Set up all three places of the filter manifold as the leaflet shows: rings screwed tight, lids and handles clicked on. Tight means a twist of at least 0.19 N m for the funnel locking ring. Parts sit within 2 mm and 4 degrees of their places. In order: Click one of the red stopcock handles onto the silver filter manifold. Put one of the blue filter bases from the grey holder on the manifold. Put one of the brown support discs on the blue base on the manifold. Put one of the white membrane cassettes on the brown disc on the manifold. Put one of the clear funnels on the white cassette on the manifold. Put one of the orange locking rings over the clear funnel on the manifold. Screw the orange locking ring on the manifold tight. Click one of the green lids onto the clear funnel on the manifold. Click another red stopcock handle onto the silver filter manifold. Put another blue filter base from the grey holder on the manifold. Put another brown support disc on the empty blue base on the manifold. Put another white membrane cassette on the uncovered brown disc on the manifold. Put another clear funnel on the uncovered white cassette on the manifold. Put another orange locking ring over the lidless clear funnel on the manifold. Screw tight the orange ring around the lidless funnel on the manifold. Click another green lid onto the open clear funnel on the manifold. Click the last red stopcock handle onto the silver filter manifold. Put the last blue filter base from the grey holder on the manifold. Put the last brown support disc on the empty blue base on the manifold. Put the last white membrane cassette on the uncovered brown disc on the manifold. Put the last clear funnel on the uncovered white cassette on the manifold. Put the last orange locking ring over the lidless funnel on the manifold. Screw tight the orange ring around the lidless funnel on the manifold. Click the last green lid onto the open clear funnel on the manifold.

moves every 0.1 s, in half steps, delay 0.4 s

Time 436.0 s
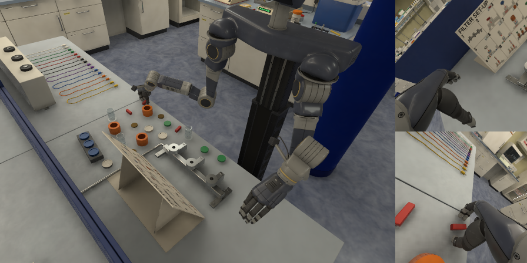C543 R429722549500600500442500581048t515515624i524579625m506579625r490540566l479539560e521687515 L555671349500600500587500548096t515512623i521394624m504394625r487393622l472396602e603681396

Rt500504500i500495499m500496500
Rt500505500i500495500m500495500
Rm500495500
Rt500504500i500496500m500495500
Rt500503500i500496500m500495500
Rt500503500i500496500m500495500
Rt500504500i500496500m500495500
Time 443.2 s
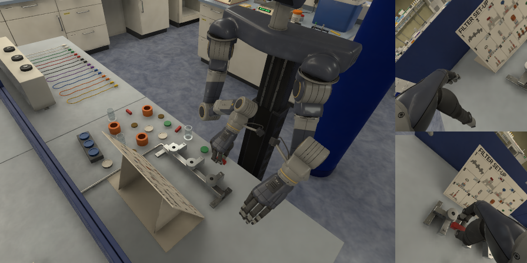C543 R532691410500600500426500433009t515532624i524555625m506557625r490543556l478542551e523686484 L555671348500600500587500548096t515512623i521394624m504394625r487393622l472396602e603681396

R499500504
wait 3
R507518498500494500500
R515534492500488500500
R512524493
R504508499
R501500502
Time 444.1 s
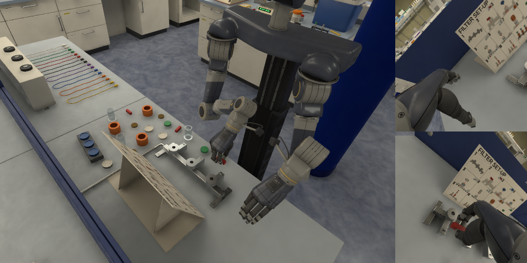C543 R532691410500600500426500433009t515532624i524555625m506557625r490543556l478542551e523686486 L555671349500600500587500548096t515512623i521394624m504394625r487393622l472396602e603681396

hold
R499500502
R499516498500506500500
R499534496500512500500
R501546498500510500500
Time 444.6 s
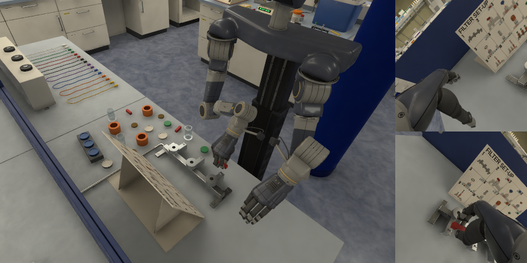C543 R534696409500600500429500429009t515532624i524555625m506557625r490543556l478542551e523687487 L555671348500600500587500548096t515512623i521394624m504394625r487393622l472396602e603681396

R500548500
R499538504
R499522504
R499510502
hold
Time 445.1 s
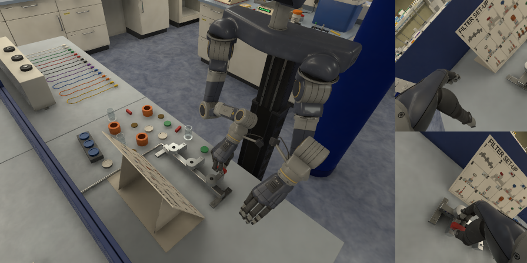C543 R534704408500600500425500434009t515532624i524555625m506557625r490543556l478542551e524687489 L555671348500600500587500548096t515512623i521394624m504394625r487393622l472396602e603681396

hold
hold
R501502502
R501506502
R501506502
R501506502
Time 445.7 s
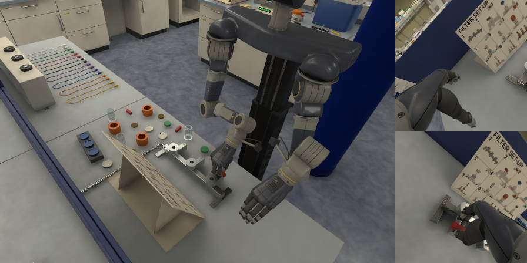C543 R534708408500600500425500434009t515532624i524555625m506557625r490543556l478542551e524687492 L555671349500600500587500548096t515512623i521394624m504394625r487393622l472396602e603681396

hold
hold
R499502502t501510497i498494498m500495498
R499498502t500503499i499498499m500499499
Rt500499500i500501500m500501500
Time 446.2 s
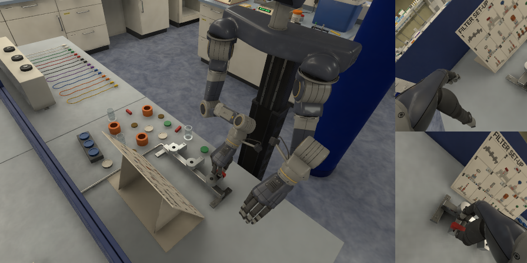C543 R534709408500600500425499434009t515532624i524555625m506556624r490543556l478542551e524688493 L555671349500600500587500548096t515512623i521394624m504394625r487393622l472396602e603681396

Rt500498500i501502500m500503500
Rt500497500i501503500m500504500
Ri500503500m500504500
Rt500499500m500504500
Rt500501500
R498496499t500499500i500504500m500508501r500500501l500500501
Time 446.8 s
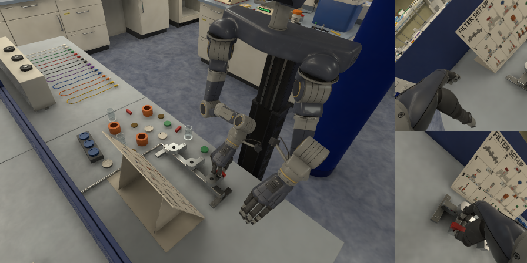C543 R534709408500600500425500434013t515529624i524557625m506557624r490543556l478542551e524688493 L555671349500600500587500548096t515512623i521394624m504394625r487393622l472396602e603681396

R498478499t500490500i500514500m500520501r500498503l500499504
R495456503t500482500i500522500m500531500r500497504l500499503
R478436512500504500500t500481500i500522500m501534499r500497505l501498505
R457426525500508500500i500514500m501518499r500499506l501500503
R433438540500508500500m500501501r500501504l500500503
R415462552500508500500m500494502r500501503l500500502
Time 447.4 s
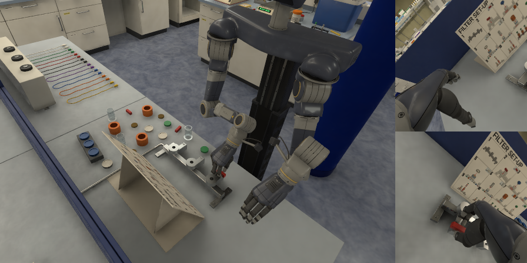C543 R534707408500600500425500434024t515525624i524565625m505563624r490542558l478541552e524687492 L555671349500600500587500549096t515512623i521394624m504394625r487393622l472396602e603681396

R406480555500510500500
R405486552502510501500
R403492550502508501500l501500501
R402496547500508500500
R401498545499510502500
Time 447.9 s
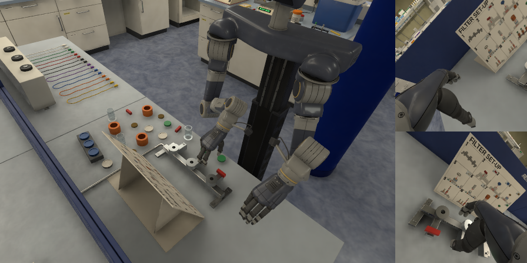C543 R520692416500600499421500438067t514506624i524587625m506590625r490540565l478540558e523688493 L555671348500600500587500548096t515512623i521394624m504394625r487393622l472396602e603681396

R401498543499510502500l500499501
R400500539500510500500
R397500536500510500500
R396500531499510502500
R396498527499510502500
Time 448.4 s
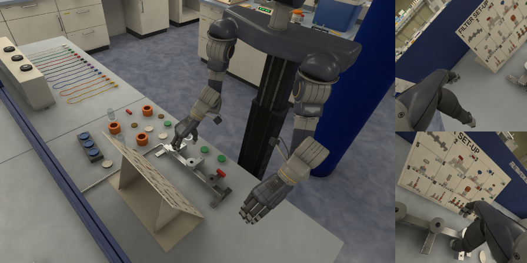C543 R493690429500600500416500446067t514506624i524587625m506588625r490540566l479540559e527688502 L555671349500600500587500549096t515512623i521394624m504394625r487393622l472396602e603681396

R394498524499510502500
R394498520499508502500
R393498515499506502500
R394498512
R393500507
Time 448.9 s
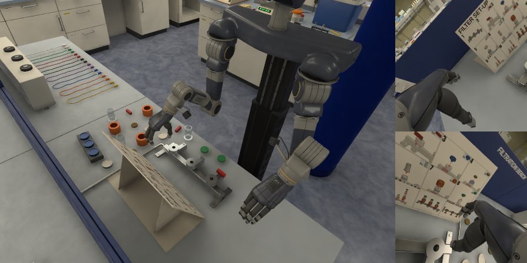C543 R464690438501600500411501454067t514506624i524587625m506588625r490540566l479539560e523688498 L555671349500600500587500549096t515512623i521394624m504394625r487393622l472396602e603681396

R394500505
R393498501
R392498496
R393500495e427458484
R395504495
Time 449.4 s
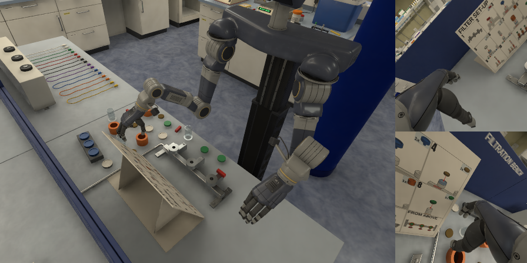C543 R434690441500600500410500457066t514506624i524587625m506588625r490540566l479539560e508684489 L555671349500600500587500548096t515512623i521394624m504394625r487393622l472396602e603681396

R395510493
R400518491
R427528492
R459532496
R484520497
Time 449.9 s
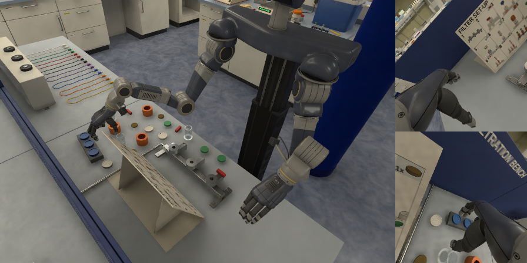C543 R401691441501600500409501458066t514506624i524587625m506588625r490540566l479539560e485670483 L555671349500600500587500549096t515512623i521394624m504394625r487393622l472396602e604681397

hold
hold
R504500499
hold
hold
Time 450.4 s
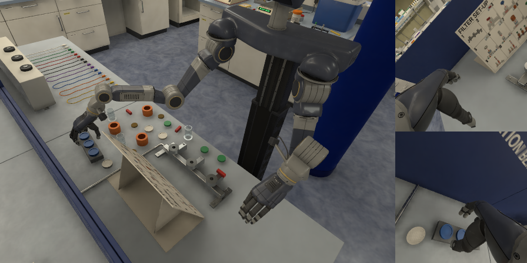C543 R386697439500600500409500458066t514506624i524587625m506588625r490540566l479539560e479664481 L555671349500600500587500548096t515512623i521394624m504394625r487393622l472396602e604681397

hold
R504498499
hold
hold
hold
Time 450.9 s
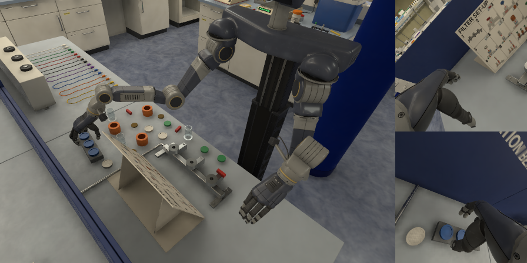C543 R386697439500600500409500458066t514506624i524587625m506588625r490540566l479539560e479664481 L555671349500600500587500548096t515512623i521394624m504394625r487393622l472396602e604681397

R503516503
R503536503
R503548503
R501552502
R501556502
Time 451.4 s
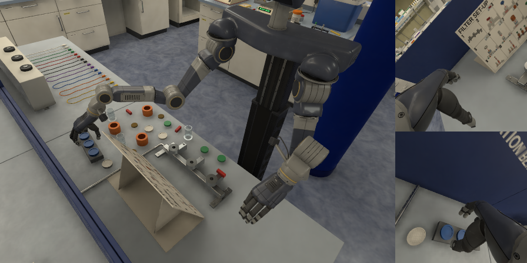C543 R387698439500600500409500458066t514506624i524587625m506588625r490540566l479539560e479665481 L555671349500600500587500548096t515512623i521394624m504394625r487393622l472396602e604681397

R502554501
R502538501500500500500
R502518501
R501506502
hold
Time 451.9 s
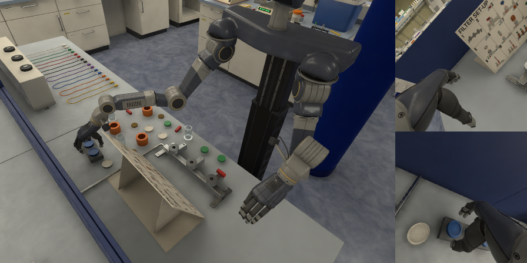C543 R387713439500600500409500458066t514506624i524587625m506588625r490540566l479539560e481667482 L555671349500600500587500548096t515512623i521394624m504394625r487393622l472396602e604681397

R504498501
hold
Rt501505500i500496500m500496500
Rt501512500i500488500m500488500
Rt500512500i500488500m500488500
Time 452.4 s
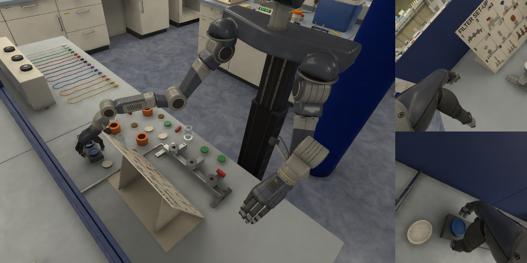C543 R387716439500600500409500458066t514506624i524587625m506588625r490540566l479539560e481667482 L555671349500600500587500548096t515512623i521394624m504394625r487393622l472396602e604681397

Rt500511500i500488500m500488500
Rt500501500i500495500m500501500
Rt500497500i500495500
Rt500504499i499498499m500496498l500500499
Rt501511498i499496499m500492498r500500497l500500498
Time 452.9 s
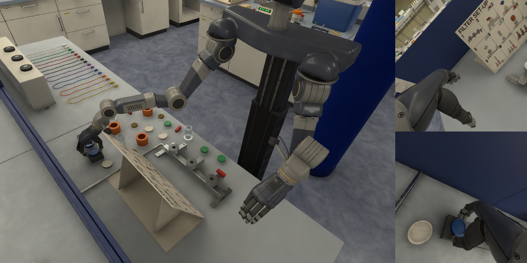C543 R387716439500600500409500458045t515516625i524574625m506579626r490540566l479539560e481667482 L555671349500600500587500548096t515512623i521394624m504394625r487393622l472396602e604681397

Rt501515498i499494499m500491498l501500497
Rr500500497l501501497
Rr500500497
Rr500500497l501501498
Rr500500497l500500498
hold
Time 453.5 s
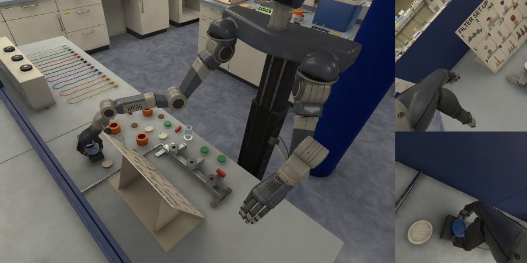C543 R387716439500600500410500457045t515516624i524572625m507578625r490540563l479539558e481667482 L555671349500600500587500548096t515512623i521394624m504394625r487393622l472396602e604681397

Rr500501497l500500498
hold
R501496502
R501484502r499501498l500501498
R501470502
R502458501
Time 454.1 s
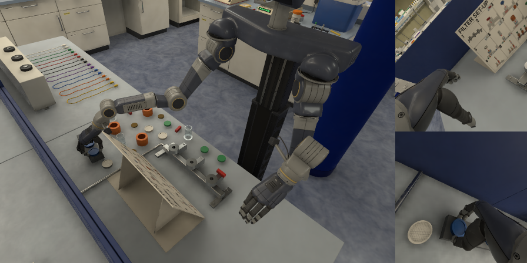C543 R387716439500600500410500457044t515516624i524572625m507578625r490541559l479540554e481667482 L555671349500600500587500548096t515512623i521394624m504394625r487393622l472396602e604681397

R506450500500498500500t501515498i499490498m500493499r500501499l500501499
R519430500500490500500
R537412501500482500500r500501500
R561416504500480500500
R580430504501480498500
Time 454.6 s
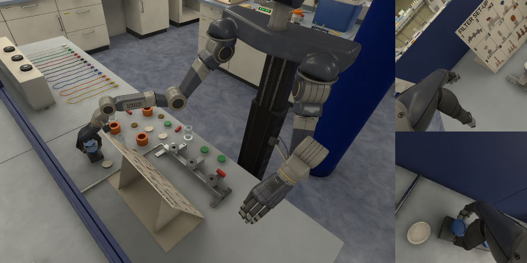C543 R387711439500600500409500458041t515518624i524572626m506574625r490542556l478541551e481667482 L555671349500600500587500548096t515512623i521394624m504394625r487393622l472396602e604681397

R596446502501480498500
R602456500501478498500
R605464499501478498500
R606470497501480498500
R608476495501480498500
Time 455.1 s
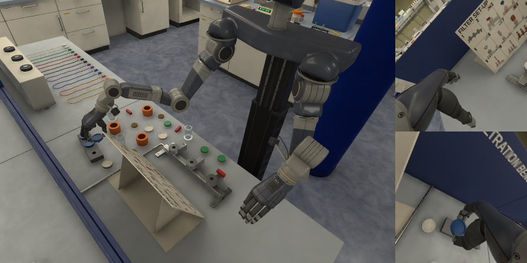C543 R399691439499600500417499445040t514518625i524572626m507574625r490543556l478542551e485671484 L555671349500600500587500548096t515512623i521394624m504394625r487393622l472396602e604681397

R609480491501480498500
R610484488501478498500
R610488483501478496500
R608490481501480496500
R608490476501480498500
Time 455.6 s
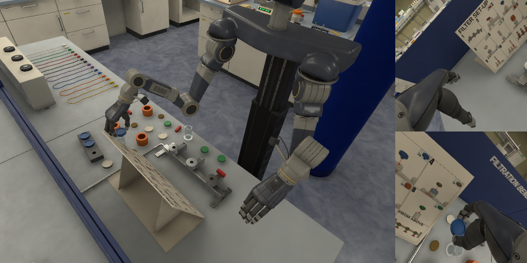C543 R427681439499600500429499430040t514518625i524572626m507574625r490543556l478542551e497679487 L555671349500600500587500548096t515512623i521394624m504394625r487393622l472396602e604681397

R607492472499480498500
R606494467499480498500
R603496462501480498500
R600498459500480500500
R598498454500480500500
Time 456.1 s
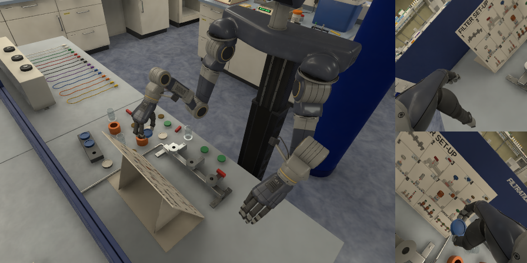C543 R457677433499600500443500418040t514518625i524572626m507574625r490543556l478542551e508684489 L555671349500600500587500548096t515512623i521394624m504394625r487393622l472396602e603681397

R596498452501480498500
R595498449499480498500
R594502447498480499500
R592506444500480500500t502515497
R590512444500480500500
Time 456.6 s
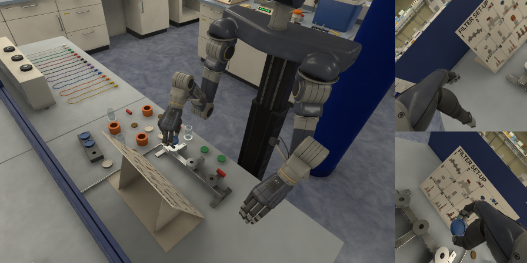C543 R488676421499600500462500408040t514518625i524572626m507574625r490543556l478542551e514685488 L555671349500600500587500548096t515512623i521394624m504394625r487393622l472396602e603681397

R586522445498480499500
R578532449498480499500
R557540465499484498500
R531540482499488498500
R512524495
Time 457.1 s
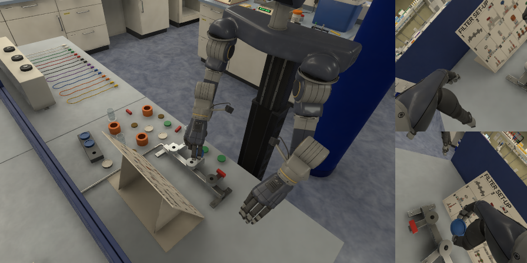C543 R513679405499600500480500402040t515518624i524572626m507574625r490543556l478542551e516684482 L555671349500600500587500549096t515512623i521394624m504394625r487393622l472396602e603681397

hold
R499500504
hold
hold
hold
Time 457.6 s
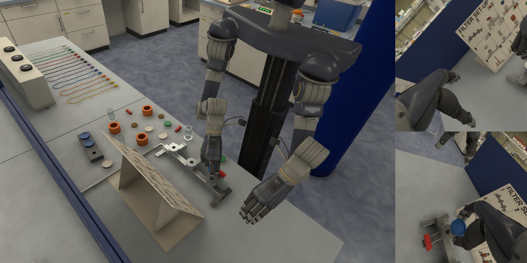C543 R524687397500600500491500400040t515518624i524572626m507574625r490543556l478542551e517685483 L555671349500600500587500548096t515512623i521394624m504394625r487393622l472396602e603681397

R499498504
R496498505
hold
hold
R501498502
hold
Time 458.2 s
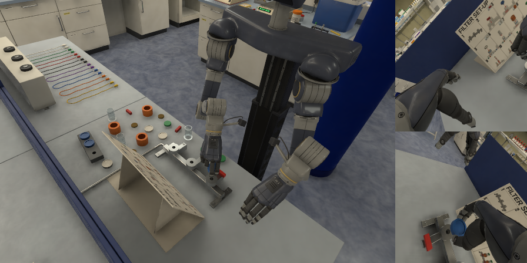C543 R524687398500600500491500400040t515518624i524572626m507574625r490543556l478542551e517685483 L555671349500600500587500548096t515512623i521394624m504394625r487393622l472396602e603681397

R499508502
R498524499
R498540499
R499550502
R501546502
R501532502
R501518504
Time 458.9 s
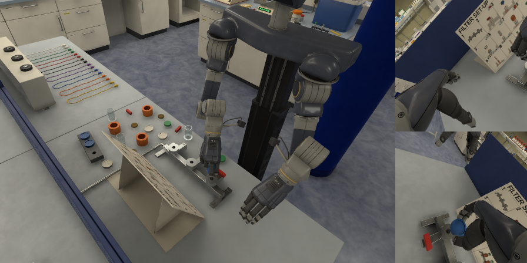C543 R523690397500600500491500400040t515518624i524572626m507574625r490543556l478542551e518685485 L555671349500600500587500548096t515512623i521394624m504394625r487393622l472396602e603681397

hold
hold
hold
R499506502
R499512502
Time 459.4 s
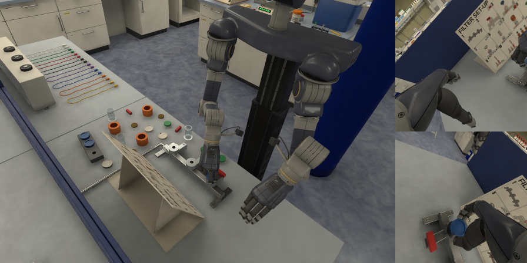C543 R523700397500600500491500400040t515517624i524571625m507573625r490543556l478542551e521687491 L555671349500600500587500548096t515512623i521394624m504394625r487393622l472396602e603681397

R499514502
R499514502
R499508502
hold
hold
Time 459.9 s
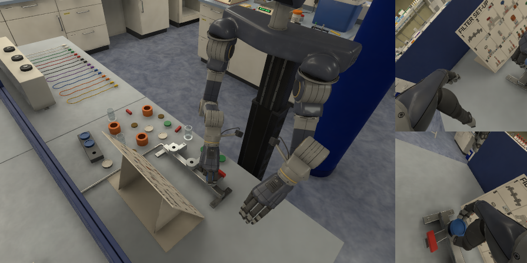C543 R523702397500600500491500400040t515517624i524571625m507573625r490543556l478542551e521687492 L555671349500600500587500548096t515512623i521394624m504394625r487393622l472396602e603681397

Rt500508499i499496499m500498499
Rt500501500i500501500m500500501
R499500502t500499500i500502500m500502500
Rt500498500i500503500m500503500
Rt500497500i500504500m500504500
Rt500494500i500509500m500507500r500499502l500499501
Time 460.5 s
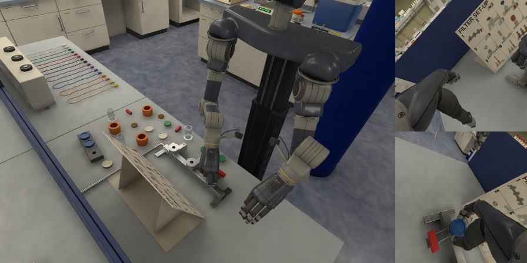C543 R523703397500600500491500400041t516517624i524571625m507573625r490543556l478542551e522687493 L555671349500600500587500549096t515512623i521394624m504394625r487393622l472396602e603681397

Rt499495500m500506500r500497503l501498505
Rt499499500r500498506l500499504
Rr500499504l501498504
Rl501499504
Rr500500502l501499504
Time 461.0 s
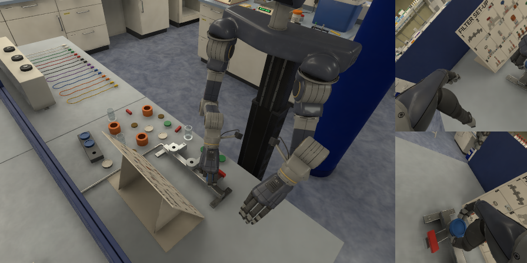C543 R523704397500600500491500400054t516511624i524580625m507580625r490542557l478541551e522687493 L555671348500600500587500548096t515512623i521394624m504394625r487393622l472396602e603681396

Rr500500502
R499498502r500500502
R499496502r500500502
R501488502r500500502
R501476502r500500502
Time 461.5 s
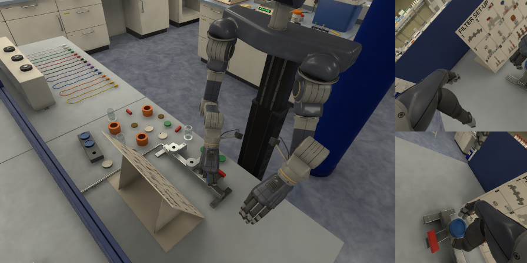C543 R523703397500600500491500400056t515511624i524582625m507582625r490540562l479539558e522687493 L555671349500600500587500548096t515512623i521394624m504394625r487393622l472396602e603681397

R493460508
R481442521
R468440536
R454456549
R445474558
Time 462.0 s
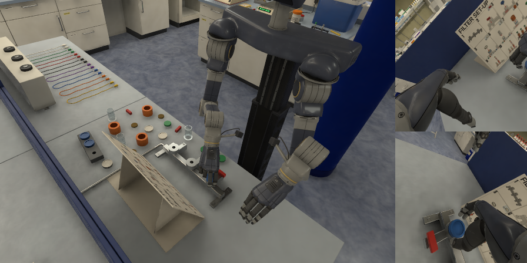C543 R523701397500600500491500400056t515511624i524582625m507582625r490540566l479539559e521687491 L555671349500600500587500548096t515512623i521394624m504394625r487393622l472396602e603681397

R441484564
R448492555
R460496542
R475498528
hold
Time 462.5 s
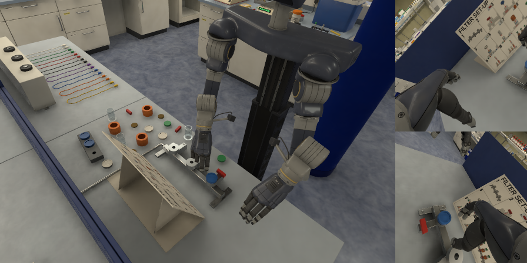C543 R513688407500600500491500400056t515511624i524582625m507582625r490540566l479539559e520687492 L555671349500600500587500548096t515512623i521394624m504394625r487393622l472396602e603681397

R499500504
hold
hold
hold
hold
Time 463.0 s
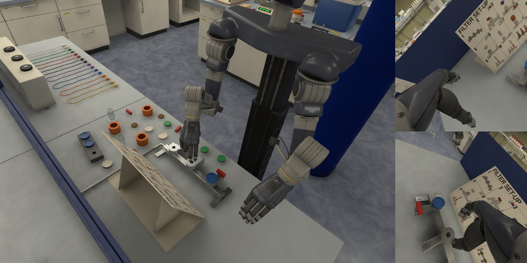C543 R504687417500600500491500400056t515511624i524582625m507582625r490540566l479539559e522688497 L555671349500600500587500549096t515512623i521394624m504394625r487393622l472396602e603681397

R502500501
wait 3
R499494502 L501494502
R499482502e496484501 L501482502e500484500
R501466502e498466501 L499466502e500466500
R501454504e499458498 L499452502e499456498
R501448504e494458492 L501446504e499454491
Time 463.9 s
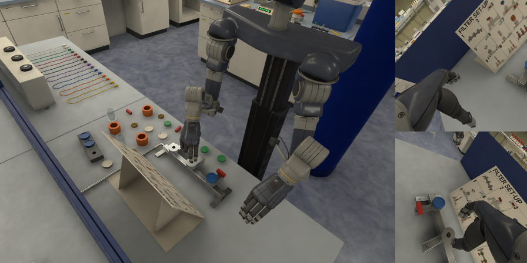C543 R504687417500600500491500400056t515511624i524582625m507582625r490540566l479539559e522688496 L555671349500600500587500548096t515512623i521394624m504394625r487393622l472396602e603681396

R501452502e494458494 L501452504e500456494
R499458502e499460498 L501458502e501460498
R499462502e500460500 L501462502e499462502
R501468502e505460506 L501468502e500464506
R501482502e508470509 L501480502e501474511
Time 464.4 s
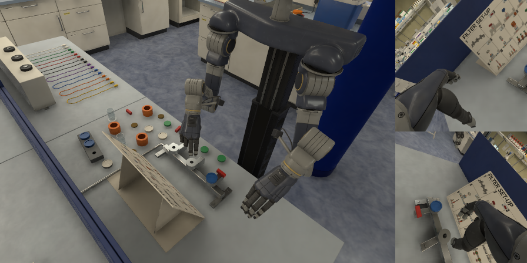C543 R504678417500600500491500400056t515511624i524582625m507582625r490540566l479539559e521679496 L555661349500600500587500549096t515512623i521394624m504394625r487393622l472396602e603672395

hold
hold
hold
L499498502
hold
